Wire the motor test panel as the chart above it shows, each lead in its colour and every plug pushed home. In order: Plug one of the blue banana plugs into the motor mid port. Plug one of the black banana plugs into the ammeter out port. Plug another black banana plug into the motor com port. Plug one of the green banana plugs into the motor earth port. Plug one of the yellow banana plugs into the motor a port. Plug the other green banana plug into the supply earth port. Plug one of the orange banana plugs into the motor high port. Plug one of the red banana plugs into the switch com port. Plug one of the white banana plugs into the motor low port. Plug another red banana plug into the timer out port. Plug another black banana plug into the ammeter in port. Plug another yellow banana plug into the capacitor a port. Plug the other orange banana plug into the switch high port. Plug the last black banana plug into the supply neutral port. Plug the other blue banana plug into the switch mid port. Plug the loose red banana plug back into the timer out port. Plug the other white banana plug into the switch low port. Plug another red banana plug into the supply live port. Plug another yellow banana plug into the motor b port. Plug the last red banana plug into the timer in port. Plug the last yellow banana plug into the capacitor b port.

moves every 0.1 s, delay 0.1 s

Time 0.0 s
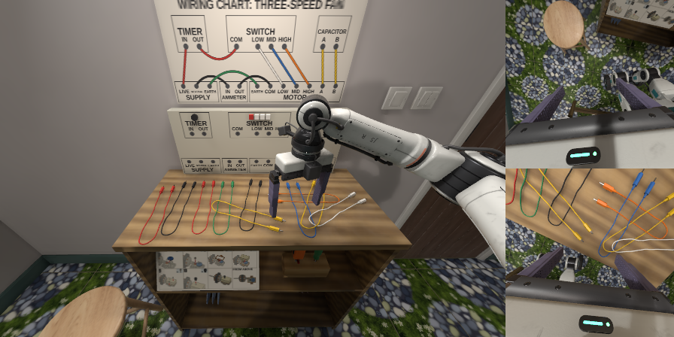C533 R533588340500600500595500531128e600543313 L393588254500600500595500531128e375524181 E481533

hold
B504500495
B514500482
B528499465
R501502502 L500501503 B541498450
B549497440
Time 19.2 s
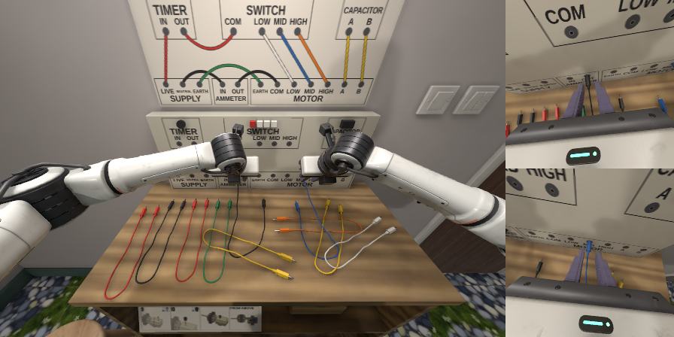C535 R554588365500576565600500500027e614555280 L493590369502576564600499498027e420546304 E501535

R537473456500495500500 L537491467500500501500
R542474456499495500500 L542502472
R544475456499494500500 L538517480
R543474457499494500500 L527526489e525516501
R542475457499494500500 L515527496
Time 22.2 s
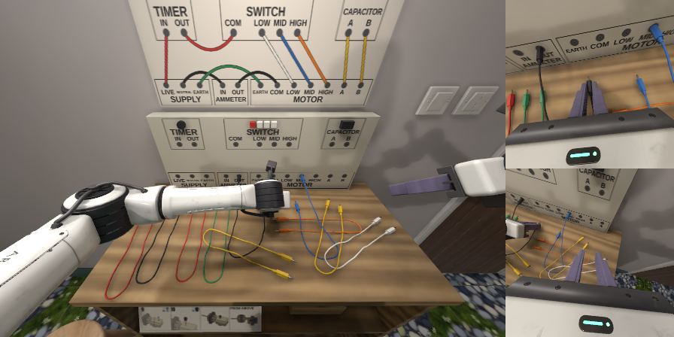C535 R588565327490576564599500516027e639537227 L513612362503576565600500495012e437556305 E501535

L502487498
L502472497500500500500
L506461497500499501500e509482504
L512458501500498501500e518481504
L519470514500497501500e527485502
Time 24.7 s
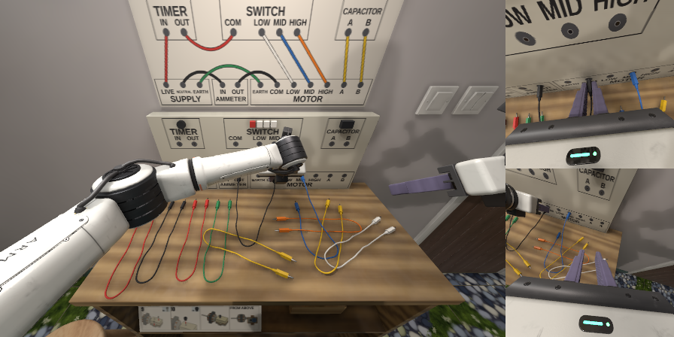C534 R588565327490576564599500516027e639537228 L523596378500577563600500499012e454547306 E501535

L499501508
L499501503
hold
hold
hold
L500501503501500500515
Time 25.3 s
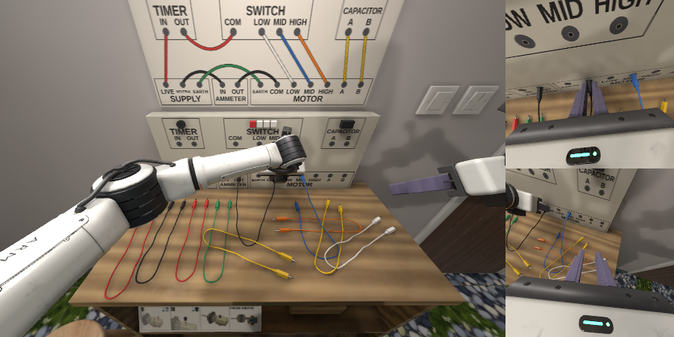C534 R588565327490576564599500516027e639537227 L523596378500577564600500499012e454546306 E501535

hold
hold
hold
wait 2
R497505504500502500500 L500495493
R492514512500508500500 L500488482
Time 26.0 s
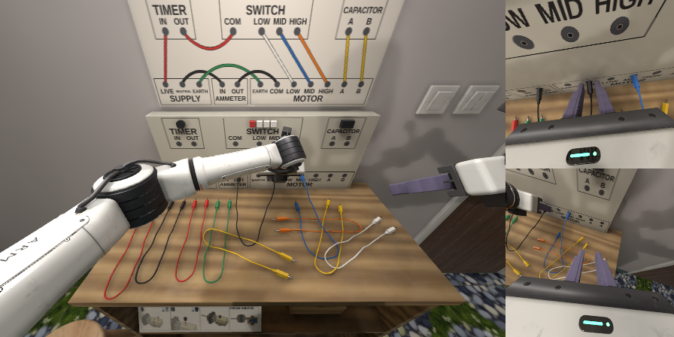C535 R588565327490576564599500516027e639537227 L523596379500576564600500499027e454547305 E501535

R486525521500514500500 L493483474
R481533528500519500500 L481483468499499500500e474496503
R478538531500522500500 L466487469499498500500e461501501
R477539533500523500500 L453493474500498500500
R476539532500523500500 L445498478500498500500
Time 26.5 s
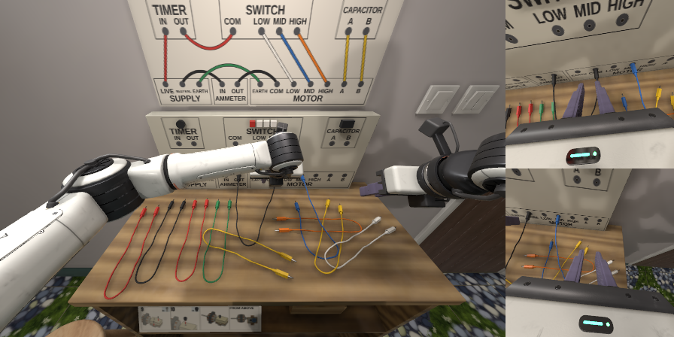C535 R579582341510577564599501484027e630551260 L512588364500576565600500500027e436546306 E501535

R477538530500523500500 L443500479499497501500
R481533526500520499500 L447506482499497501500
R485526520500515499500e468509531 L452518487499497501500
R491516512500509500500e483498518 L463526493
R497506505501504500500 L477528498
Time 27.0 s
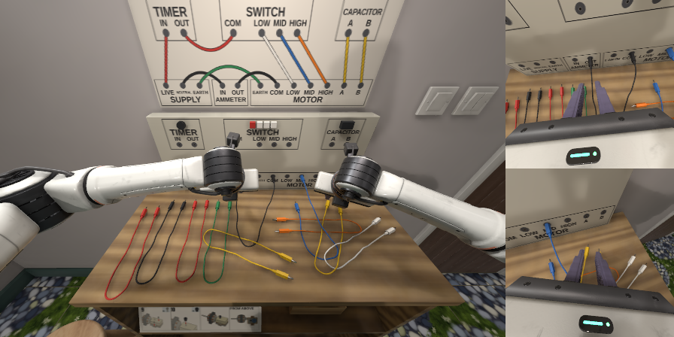C535 R569599355531577556587500451027e612559281 L484593355497576565600500504027e411549300 E501535

L489521500500499500500
hold
L499502500
hold
hold
hold
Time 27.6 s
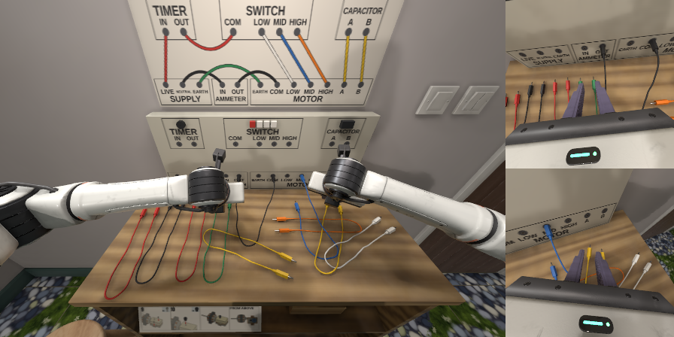C535 R568600355532576556586500449027e611559281 L480600355496576565600500505027e408551299 E501535

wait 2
R505515508499499500500 L504515508499501500500
R509529515 L508528514499503500500
R509531514500499500500 L507531513
R504524508 L503524507
R502514503500499500500 L501513503
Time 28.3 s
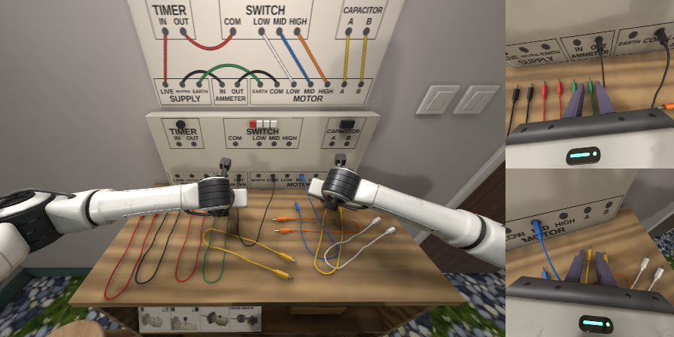C535 R571612360532577556587500451027e611563280 L482611360498577564600500503027e411556299 E501535

hold
hold
R500502500500500500473 L500501500499500500473
hold
hold
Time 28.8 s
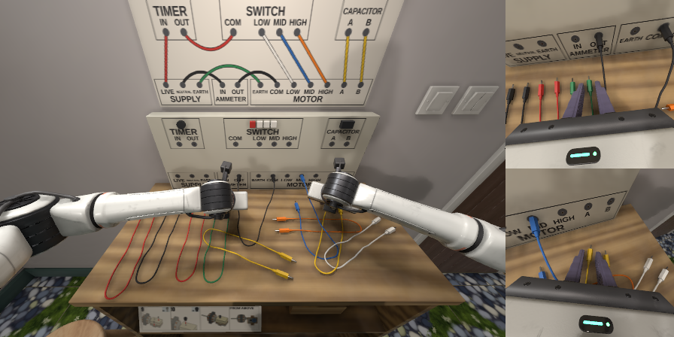C534 R572612361531577556587500451027e612563280 L483612361498577564600500503027e411557299 E501535

hold
hold
hold
R501500500 L499499500
R501488499 L499486499
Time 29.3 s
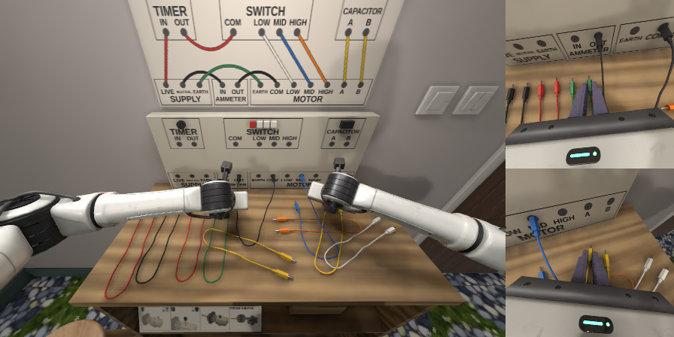C535 R571612361531577556587500451012e612563280 L483612360498577564600500503012e411556299 E501535

R501473497500498500500 L500470497
R503461497500492500500 L501457494
R506461500500486500500 L504452493
R509470505499480500500 L517456495500501500500
R511482510499475500500 L533466498500502500500e531486513
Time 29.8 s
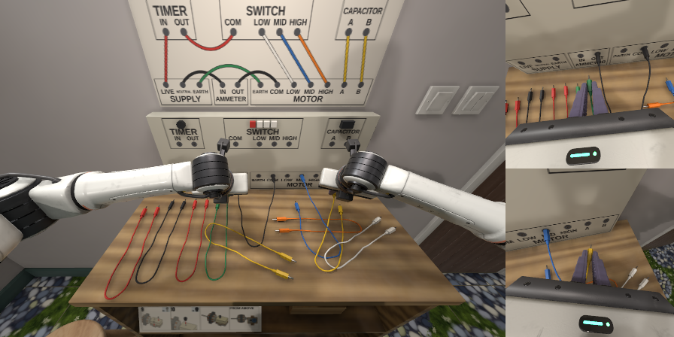C534 R574595361520577561595499470012e620554274 L486591358499577564600500502012e413546301 E501535

R511492516500476501500 L548483504500502500500
R509499521501480501500 L554500512500502500500
R505507524501488500500 L543514523
R501511522 L527522532
R499508513 L512522531501501499500
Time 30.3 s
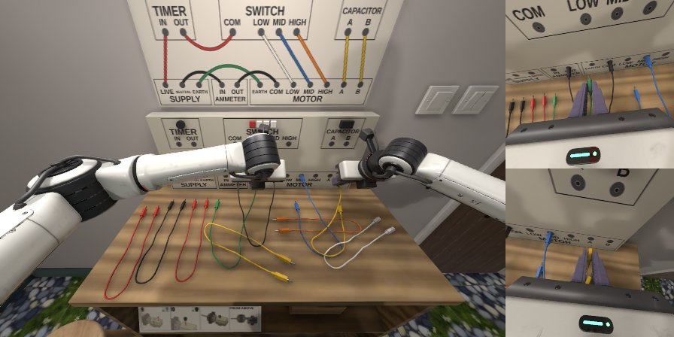C535 R578596371500577564600500499012e624553270 L508591366499578563600501500012e436545306 E501535

L503517526
L499509515
hold
hold
R500500500
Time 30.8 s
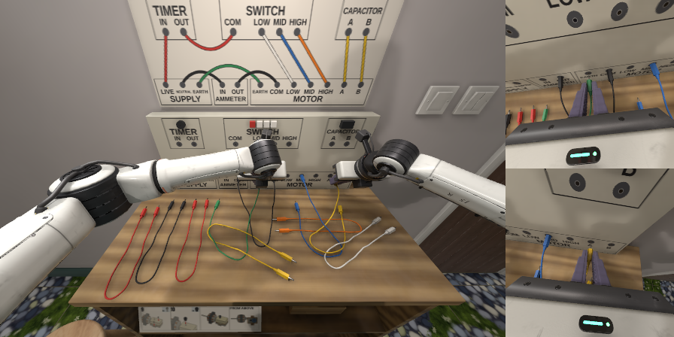C535 R578596372501577564600500499012e623553270 L509596373501577564600500499012e438547306 E501535

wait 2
R499500503 L500501503
R499500505 L500501505
R500500508 L500501507
R500500509 L500500509
hold
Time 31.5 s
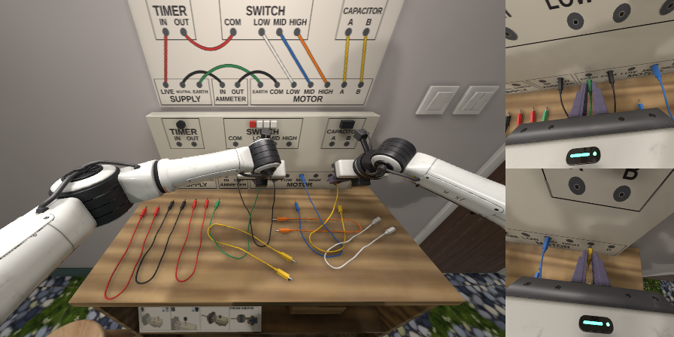C534 R578596375501577564600500499012e622553272 L509596375500577564600500499012e439547307 E501535

L500500504
hold
hold
hold
R501501507 L500500507
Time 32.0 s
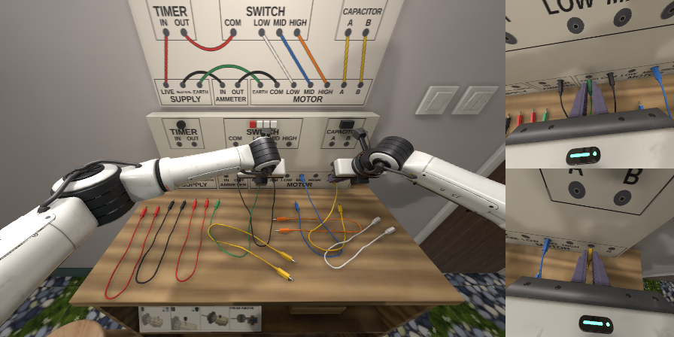C534 R578596375501577564600500499012e622553273 L509596376500577563600500499012e439547307 E501535

R501501512 L500500512
R500501513 L500501513
R501501513 L500501514
R501501510 L500501511
R500501503 L500500504
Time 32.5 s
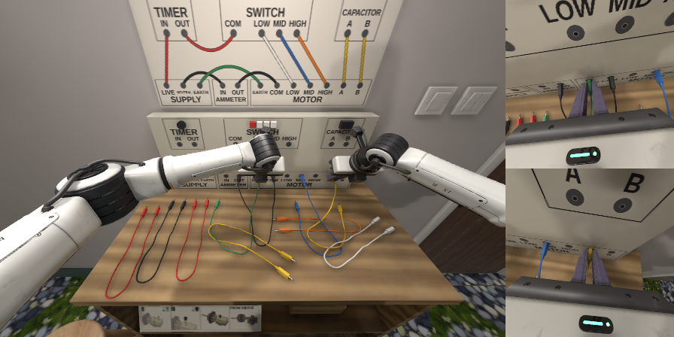C534 R578596378501578563600500499012e620553275 L509596379500578563600500499012e441547307 E501535

R500500502 L500500503
hold
hold
R500500503501500500515 L500500503501501500515
hold
hold
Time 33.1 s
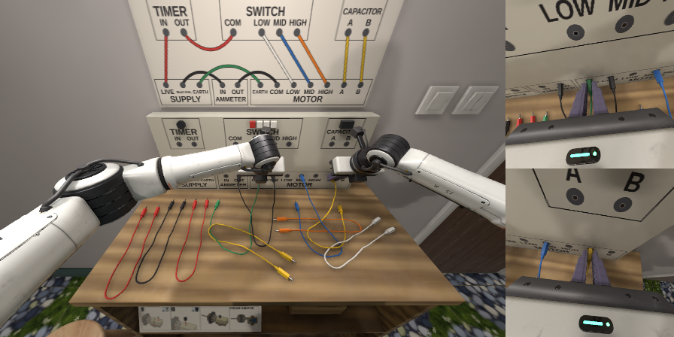C534 R578596378501577564600500499012e620553274 L509596378501578563600500499012e440547307 E501535

hold
L500500501501500500500
hold
R500496493 L500495492
R501489482 L500486478e492497500
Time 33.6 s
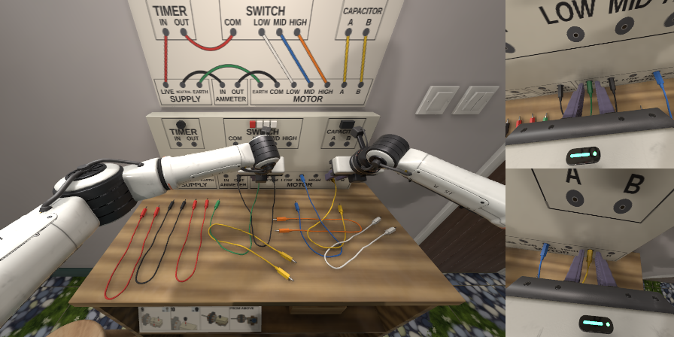C535 R578596378501577564600500499027e620554274 L509596379501577564600500499027e440547306 E501535

R501483469 L489481468500501500500e479496499
R500482459500499500500 L471483465500503500500e458497495
R497486451500497500500 L454488467500505500500
R494494445500494500500 L442495471500506500500
R484501449501488500500 L440503476500507500500
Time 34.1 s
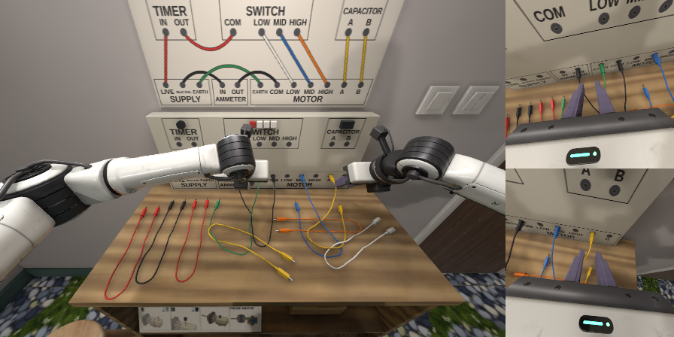C535 R577588357499576565600500502027e629550263 L495588362505576565600500493027e422545304 E501535

R469507461502480501500 L442513480500507500500
R458511472502475501500 L453522487499505500500
R454512479502473501500 L471530496499503501500
R454512483502473502500 L487526501499502501500
R455513484503473503500
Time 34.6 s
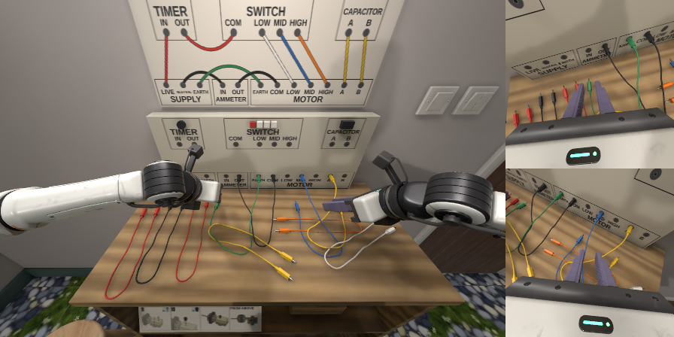C535 R555593339469573561589500546027e634549250 L471599355511576564598500483027e392550288 E501535

R456512483503473503500 L498502501500500500500
R458511483503474502500
R465508486502480502500e496500511
R478505492501488502500e498488510
R491502496500494501500e500479507
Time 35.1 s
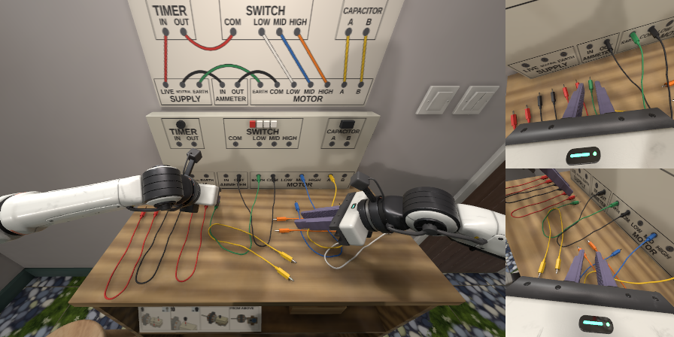C535 R536598332445568547565500576027e633551253 L470600356511576564598500483027e391550288 E501535

R492501496500495501500e498474509
R488501496500495501500e497468513
R492502497500496500500e494461512 Le500498500
R501503499e495467507
Re499483501
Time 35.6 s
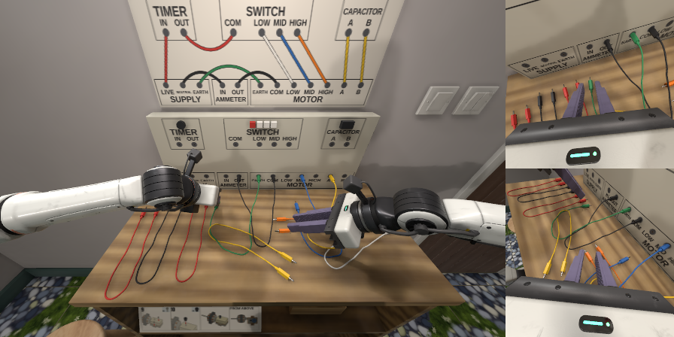C535 R531599330440567543558500582027e631536259 L470600356511576564598500483027e391550288 E501535

R502501499 Le501503500
hold
hold
hold
hold
hold
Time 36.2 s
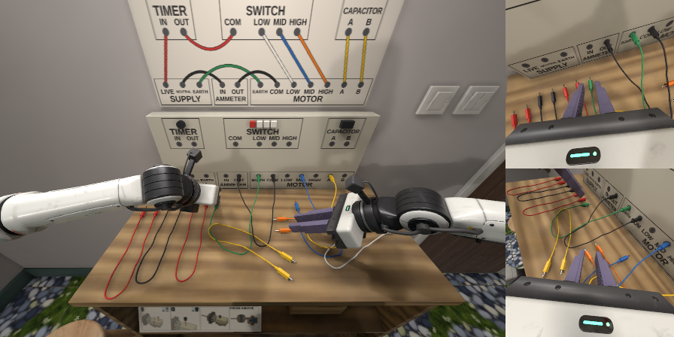C535 R532599330440568543558500581027e631532259 L470599356511576564598500483027e391551288 E501535

R494508504500498500519 L502515507
R487517507500497500500 L503529514499501500500
R486523509500497499500 L502531514
R487523508 L501524508
R491519505500499500500 L501513503
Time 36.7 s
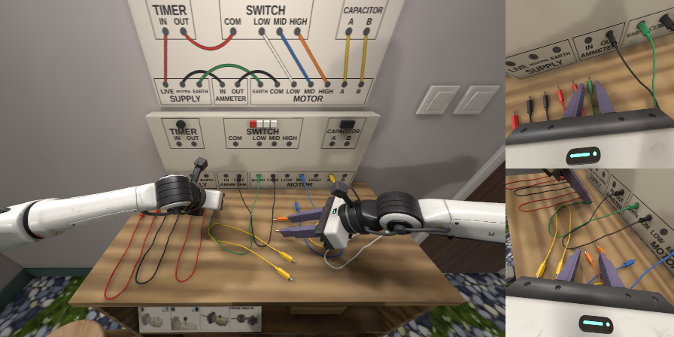C535 R527607333439568540555500584046e627533266 L471610361512577563598500482027e394554289 E501535

R496514503
R500509501
R500503500
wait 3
R500501500500500500471
hold
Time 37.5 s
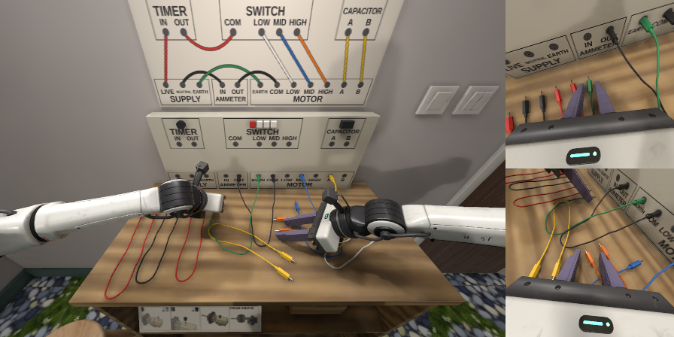C534 R525612334438568540554500584046e625536270 L471612361512576563598500482027e394556289 E501535

hold
hold
hold
R500501501500500500497
hold
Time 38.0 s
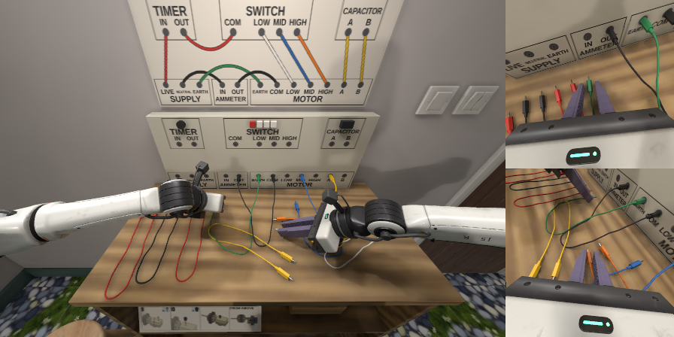C534 R525612334438568540554500584015e625536270 L471612361512576563598500482027e394556289 E501535

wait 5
R501501500
R503501499
R504501498500500499503
hold
hold
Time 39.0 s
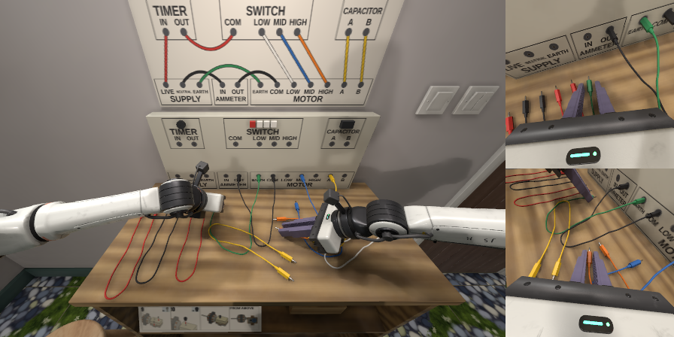C534 R526612334438568540554499584014e625536269 L471612361512576563598500482027e394556289 E501535

hold
hold
hold
R500501499499500500482
hold
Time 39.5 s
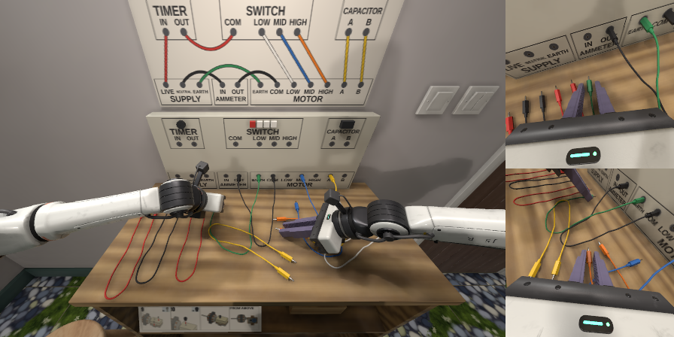C535 R526612334438568540554500584017e626536269 L471612361512577563598500482027e394556289 E501535

hold
R500501500
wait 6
L500501500500500500473
hold
hold
hold
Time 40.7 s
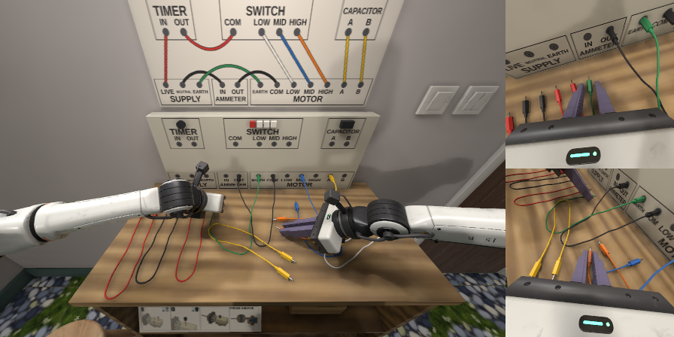C535 R526612334438568540554500584012e625536269 L471612361512576563598500482027e394556289 E501535

hold
hold
hold
hold
L500493500
L500479497
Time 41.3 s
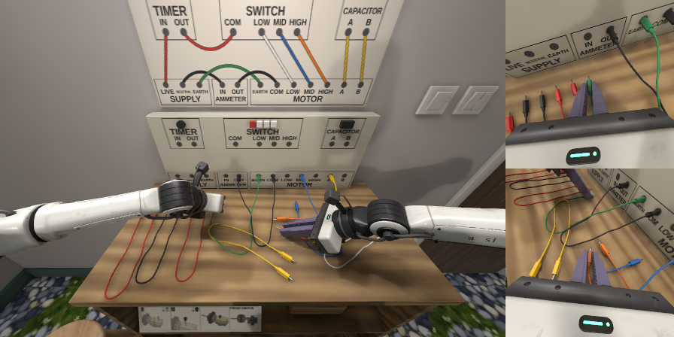C534 R526612334438568540554500584012e626536269 L471612361512577563598500482012e394556289 E501535

L495465498500498500500
L487457501500494500500
L479464510500491500500
L472479522500488501500
L475495529500490500500
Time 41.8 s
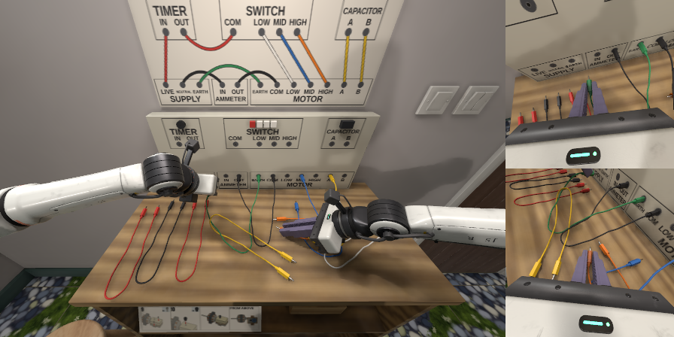C534 R526612334438568540554500584012e625536269 L464594363505576564600500492012e392548289 E501535

L487507527500495500500
L497510519
L500505509
L500501502
hold
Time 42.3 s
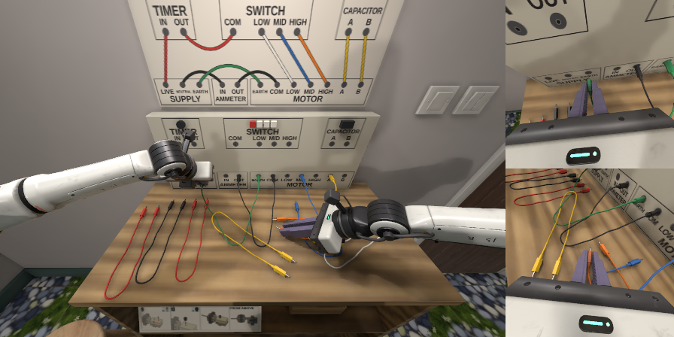C535 R526612334438568540554500584012e625536269 L459596373500577564600500499012e395548291 E501535

hold
hold
L500500502
L500500505
L501500508
L501500509
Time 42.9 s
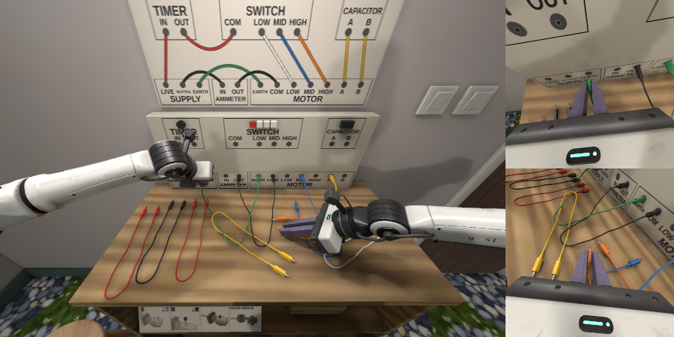C535 R526612334438568540554500584012e626536269 L459596375500577564600500499012e396548292 E501535

L500500506
hold
hold
L500500507
L500500511
